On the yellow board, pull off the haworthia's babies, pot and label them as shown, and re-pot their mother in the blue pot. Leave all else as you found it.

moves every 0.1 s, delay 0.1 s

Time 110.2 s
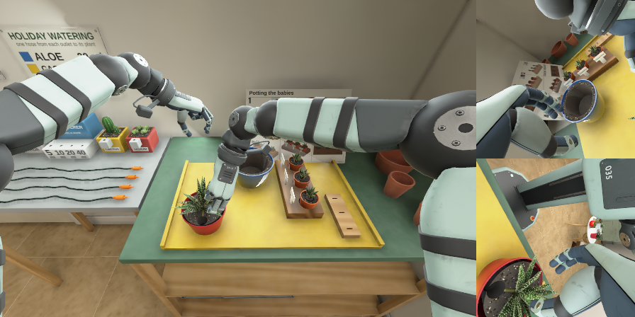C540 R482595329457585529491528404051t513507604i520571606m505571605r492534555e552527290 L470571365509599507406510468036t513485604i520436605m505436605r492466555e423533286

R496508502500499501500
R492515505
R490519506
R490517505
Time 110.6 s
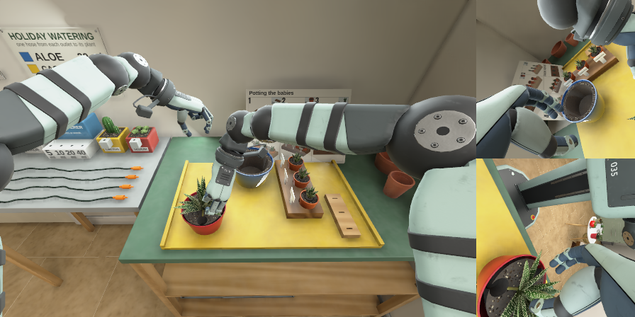C540 R481598330456585529492528404051t513507604i520571606m505571605r492534555e550529292 L470571365509599507406510468036t513485604i520436605m505436605r492466555e423533286

R492515504
R494513503
R497508502
hold
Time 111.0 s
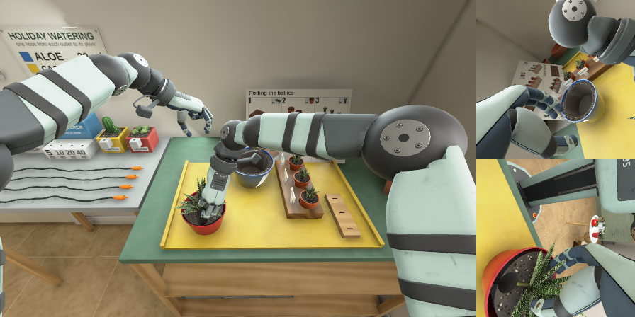C540 R477605333456585529492528404051t513507604i520571606m505571605r492534555e546533295 L470571365509599507406510468036t513485604i520436605m505436605r492466555e423533286

hold
Rt500503500m500498500
Rt500506500i500496500m500495500
Rt500506500
Rt500505500m500495500
Rt500504500i500500499m500495500
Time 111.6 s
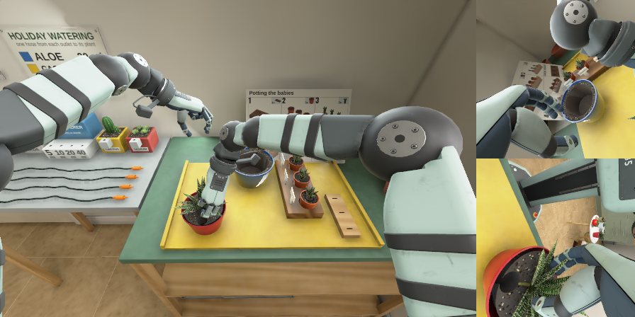C540 R477606333456585529492528404044t513512604i520569606m505567605r492534555e546533295 L470571365509599507406510468036t513485604i520436605m505436605r492466555e423533286

Rt500504500m500495500
Rt500504500m500495500
Rt500504500m500495500
Rt500504500m500495500
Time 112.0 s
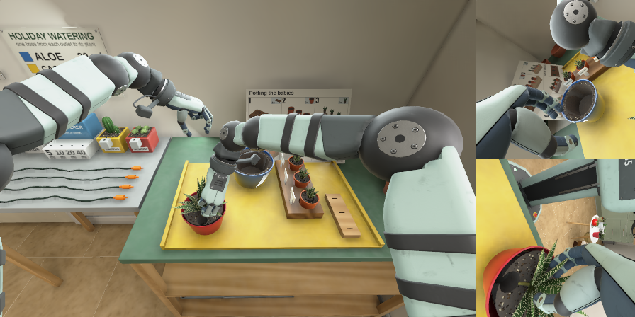C540 R477606333456585529492528404036t513516604i520569605m505561605r492534555e546533295 L470571365509599507406510468036t513485604i520436605m505436605r492466555e423533286

Rt500504500m500495500
Rt500504500m500495500
Rt500504500m500495500
Rt500504500m500495500
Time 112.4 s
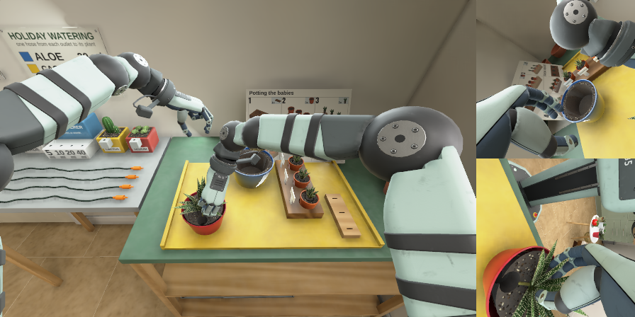C540 R477606333456585529492528404029t513521604i520569605m505555605r492534555e546533295 L470571365509599507406510468036t513485604i520436605m505436605r492466555e423533286

Rt499504500m501500500
hold
Rt500499500i500499501m500498499
Rt501510497i499494500m499492497r500500499
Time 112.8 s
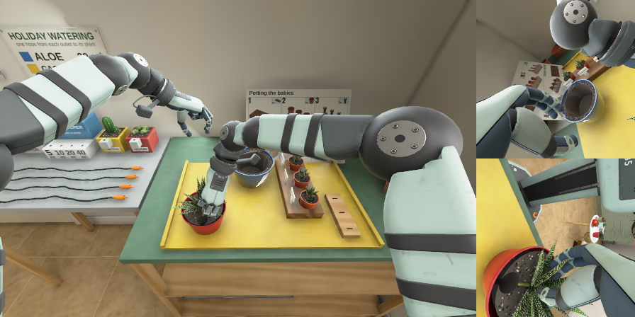C540 R477606333456585529492528404024t513525605i520569605m506554606r492534555e546533295 L470571365509599507406510468036t513485604i520436605m505436605r492466555e423533286

Rt502516494i499490499m499489496r500500497
hold
Rt499512496m500490496
Rt499514495i500495499m500488495r500500498
Rt499517493i500493499m499486494r500500498
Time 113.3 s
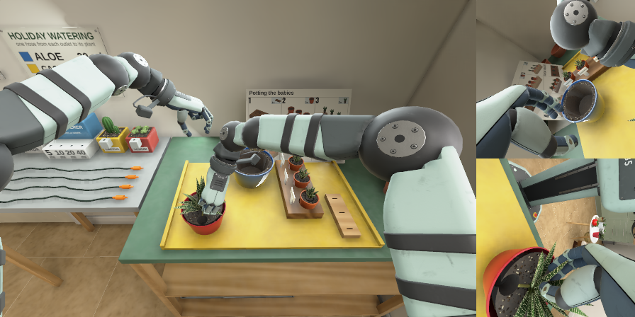C540 R477606333456585529492528404014t515530603i519562605m505551605r492534552e546533295 L470571365509599507406510468036t513485604i520436605m505436605r492466555e423533286

Rt499519492i500492499m499486493r500500498
Rt499520491i500490498m498485493r500500498
Rt501521491m499486494r500500498
Ri499490498r500500498
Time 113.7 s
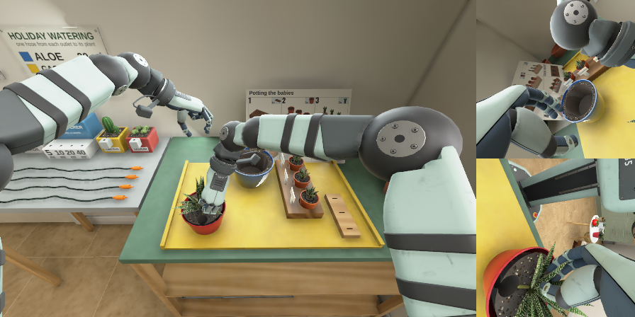C540 R477606333456585529492528404012t514531603i519560605m503550605r492534550e546533295 L470571365509599507406510468036t513485604i520436605m505436605r492466555e423533286

hold
hold
R501490499r500501499
R501480499
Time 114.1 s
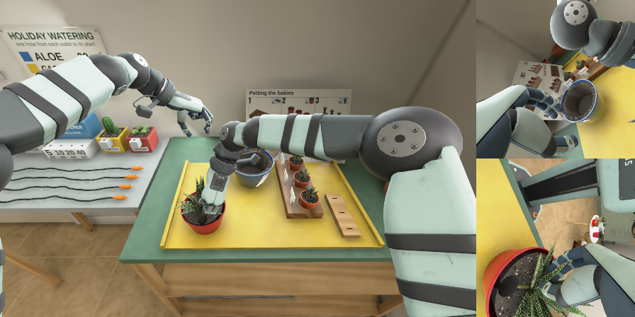C540 R477606333456585529492528404011t515531603i519561605m507549605r492534548e546533295 L470571365509599507406510468036t513485604i520436605m505436605r492466555e423533286

R501468499t501523489i499489497m497486492
R502460498r500501499
R505455499500501500500t501526486i499487496m499484491
R512457501500504501500t501529484i499485496m504484491r500501499
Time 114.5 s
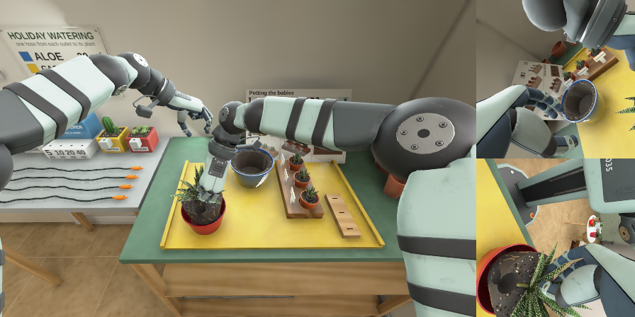C540 R477592333456585529492528404009t516533603i519562605m500547604r492535547e547530292 L470571365509599507406510468036t513485604i520436605m505436605r492466555e423533286

R533471505500512501500t501527484i499485496m503486492
R552486510500520500500
R558495515500525500500i499491497
R552497520500527500500
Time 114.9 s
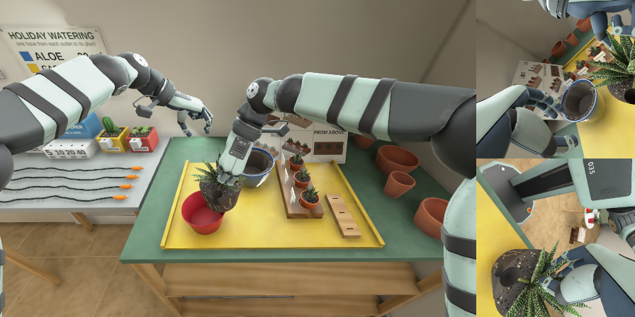C540 R493582336463585537472528408002t519536602i519555604m503545604r492536546e557524287 L470571365509599507406511468036t513485604i520436605m505436605r492466555e423533286

R540498525500527500500
R528499530500527499500
R517499540500528499500
R510498548500528500500
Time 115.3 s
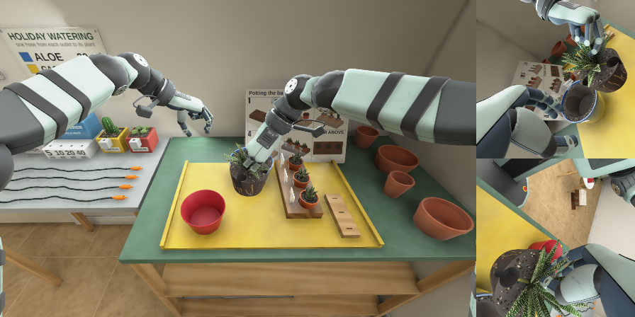C540 R509582349480585548438527426002t519536602i519555604m503545604r492536546e567524283 L470571365509599507406510468036t513485604i520436605m505436605r492466555e422533286

R503498555501526500500
R497498556501522500500
R494498546501517500500
R494498531501511500500
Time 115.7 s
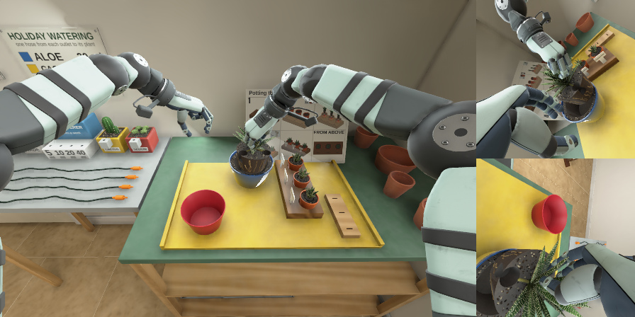C540 R510582372498586552416527453002t519536602i519555604m503545604r492536546e558531292 L470571365509599507406510468036t513485604i520436605m505436605r492466555e423533286

R496497515501506500500
hold
hold
hold
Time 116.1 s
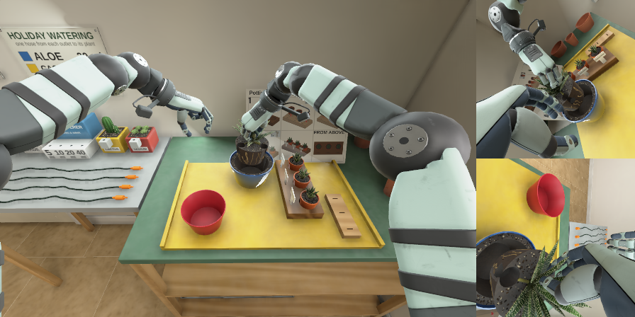C540 R509581378502585552413527459002t519536602i519555604m503545604r492536546e552536297 L470571365509599507406510468036t513485604i520436605m505436605r492466555e423532285

hold
hold
R500499498
hold
R500499497
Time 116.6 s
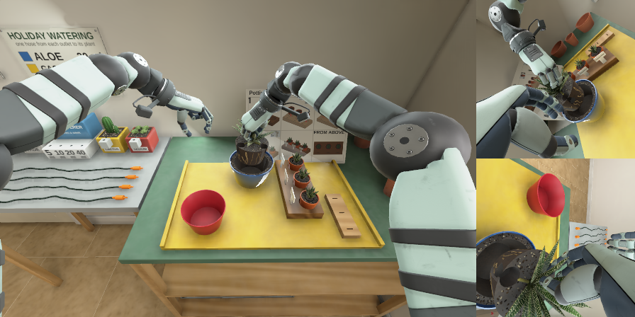C540 R509581378502585552413527459002t519536602i519555604m503545604r492536546e552536297 L470571365509599507406510468036t513485604i520436605m505436605r492466555e423533285

hold
hold
hold
R499505497503500495500
R499513496504500491500
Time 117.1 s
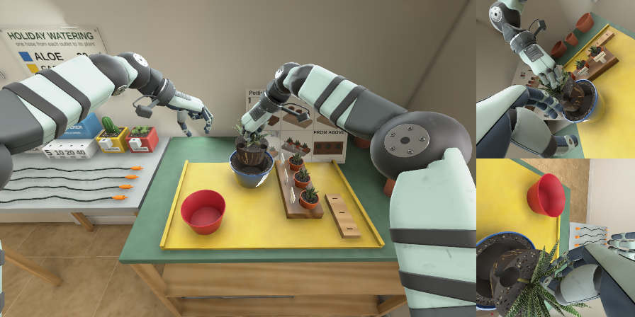C540 R509582378503585552413528459002t519536602i519555604m503545604r492536546e552536297 L470571365509599507406510468036t513485604i520436605m505436605r492466555e423533285

R499520496503500493500
R500525497502500497500
R501528498
R501527498
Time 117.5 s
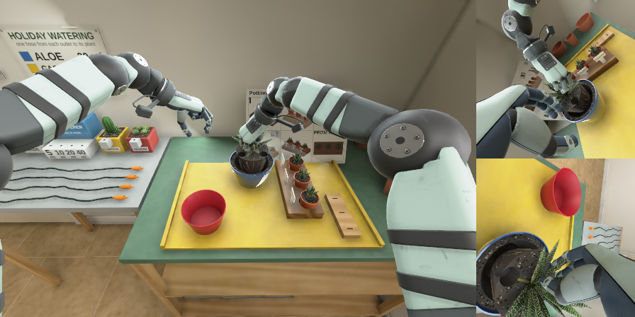C540 R509592378510583555416537461002t519536602i519555604m503545604r492536546e550535296 L470571365509599507406510468036t513485604i520436605m505436605r492466555e423533286

R500522498
R500517497
R500512497
R500509498t499524486
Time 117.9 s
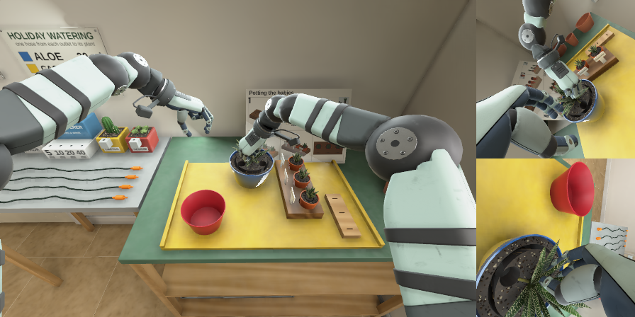C540 R509601377510583555416537461002t519536602i519555604m503545604r492536546e551538298 L470571365509599507406510468036t513485604i520436605m505436605r492466555e423533285

Rt497514493i500495499m502493496r500500502
R500502498t494494501i500504501m502508501r500499504
Rt492479503i501509502m501517502r500498508
Rt491475502i501510501m501519501
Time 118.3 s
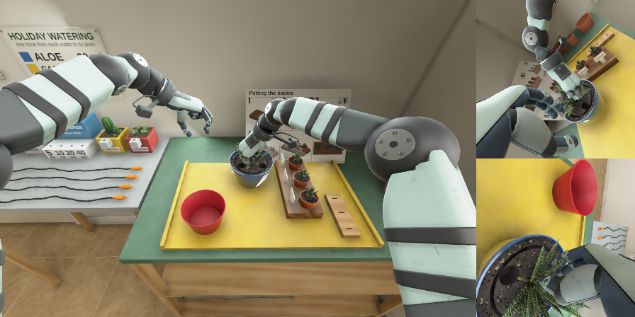C540 R509603378510582556416537461005t521535602i519557604m504547603r492535549e552538299 L470571365509599507406510468036t513485604i520436605m505436605r492466555e423533286

Rt490473502m501522502
Rt493480500i500503500m501509501r500500502
R501499499t498494500m501502500
Rt501503500
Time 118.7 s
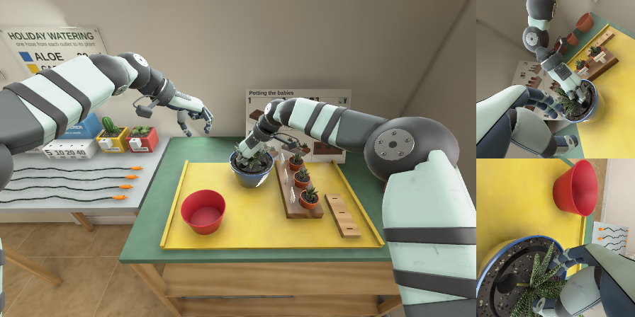C540 R509603378510582556416537461047t510507604i520566605m505568606r492534555e552539299 L470571365509599507406510468036t513485604i520436605m505436605r492466555e423533286

Rt502506500m500498500
hold
hold
hold
R499490492t501498500i500502500m500502500
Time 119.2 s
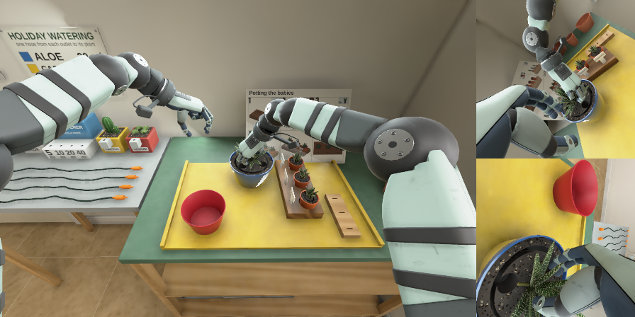C540 R509603378510582556416537461041t512512604i520566605m505566605r492534555e552539299 L470571365509599507406510468036t513485604i520436605m505436605r492466555e423533286

R498480485t501495501i500505500m500506500e505489493
R498472481t500493501i500507500m500508500e506485490
R498471479t500494500
R498467473
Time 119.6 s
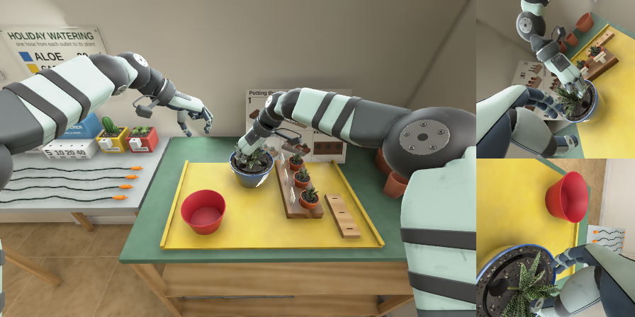C540 R508595372510582556416537461052t512507605i520572606m505572606r492534555e554534295 L470571365509599507406510469036t513485604i520436605m505436605r492466555e423533286

R499465467
R500465463
R501468464
R501475472
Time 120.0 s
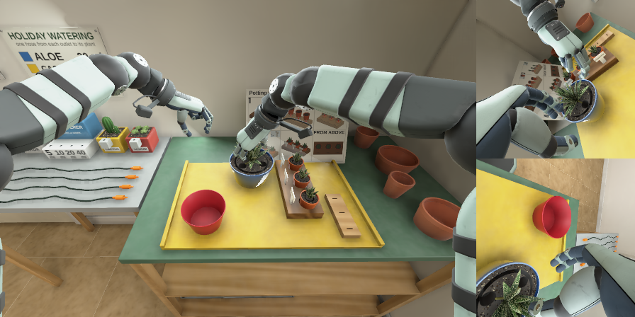C540 R507581359510582556416537461056t512505604i520573605m505574605r492534555e559523285 L470571365509599507406510468036t513485604i520436605m505436605r492466555e423533286

R501483480
R500492489
R500497496
hold
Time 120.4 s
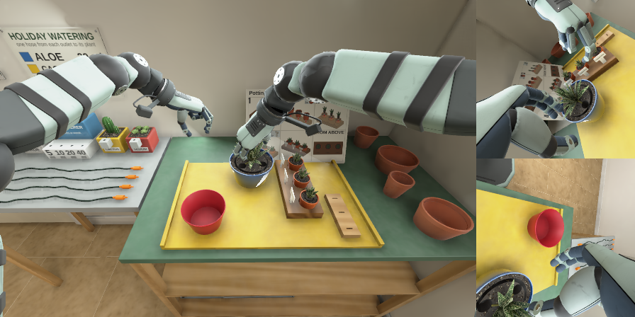C540 R507575352510582556416537461056t512505604i520573605m505574605r492534555e562518278 L470571366509599507406510468036t513485604i520436605m505436605r492466555e423533286

hold
hold
hold
hold
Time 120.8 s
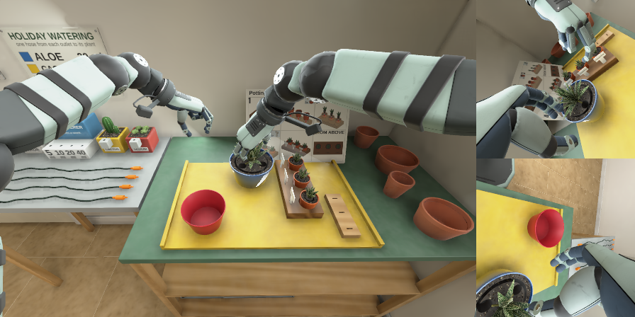C540 R508575352510582556416537461056t512505604i520573605m505574605r492534555e562518278 L470571365509599507406510468036t513485604i520436605m505436605r492466555e423533286

hold
hold
hold
hold
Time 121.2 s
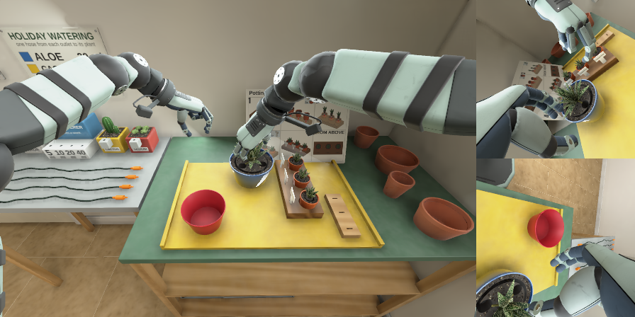C540 R508575352510582556416537461056t512505604i520573605m505574605r492534555e562518278 L470571365509599507406510468036t513485604i520436605m505436605r492466555e423533286

done
